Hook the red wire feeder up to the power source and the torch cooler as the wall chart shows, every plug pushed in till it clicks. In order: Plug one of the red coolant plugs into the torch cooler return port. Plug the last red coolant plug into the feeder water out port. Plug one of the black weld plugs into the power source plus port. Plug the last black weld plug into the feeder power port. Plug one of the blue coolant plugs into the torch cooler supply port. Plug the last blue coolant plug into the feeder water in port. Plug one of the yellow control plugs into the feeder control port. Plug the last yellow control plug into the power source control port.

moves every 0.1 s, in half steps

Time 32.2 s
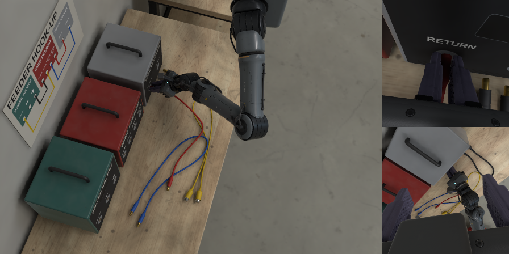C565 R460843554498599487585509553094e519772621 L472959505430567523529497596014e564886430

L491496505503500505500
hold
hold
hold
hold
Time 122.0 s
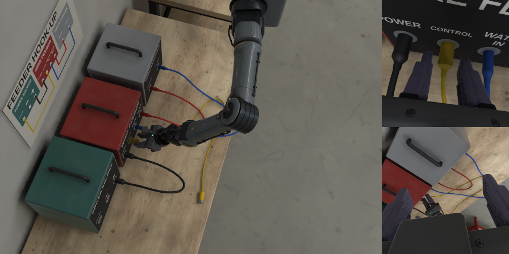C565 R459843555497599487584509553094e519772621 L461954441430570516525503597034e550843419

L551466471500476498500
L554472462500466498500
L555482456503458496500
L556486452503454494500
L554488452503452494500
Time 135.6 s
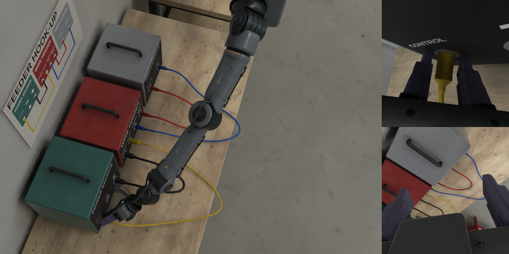C565 R459843555497599487584509553094e519772621 L431960361421553469521570568034e524883437

L522492499500500502500
L536480501500502502500
L547468509
L559454513
L571444513
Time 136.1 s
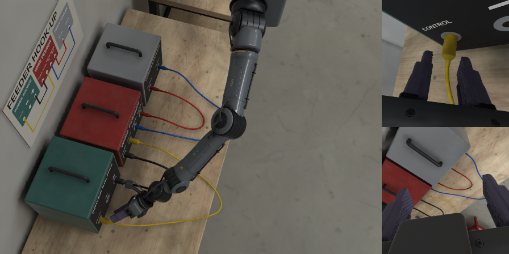C565 R459843555497599487584509553094e519772621 L444951363421552469521571567034e543870424

L577434510
L580426504
L579426500
L573432497
L561444497
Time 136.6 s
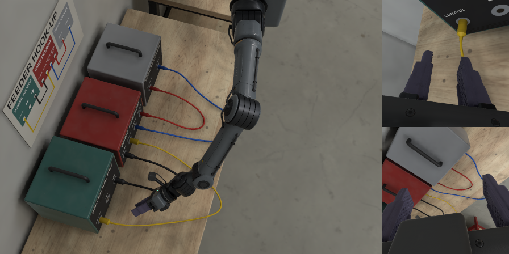C565 R459843555497599487584509553094e519772621 L465932364420552470521571567034e550837419

L541462496
L523478497
L510492500
hold
hold
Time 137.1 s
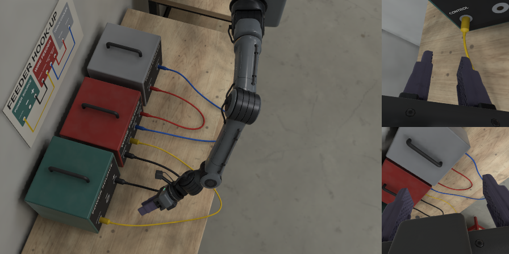C565 R459843555497599487584509553094e519772621 L469928364420552470521571567034e550829420

hold
hold
hold
hold
hold
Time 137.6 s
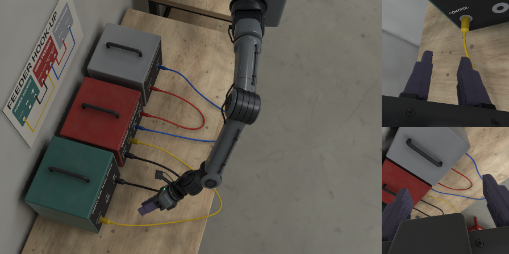C565 R459843555497599487584509553094e519772621 L469928364420552470521571567034e550829420

hold
hold
hold
hold
hold
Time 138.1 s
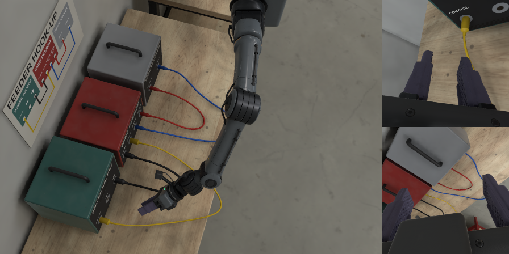C565 R459843555497599487584509553094e519772621 L469928364420552470521571567034e550829420

done
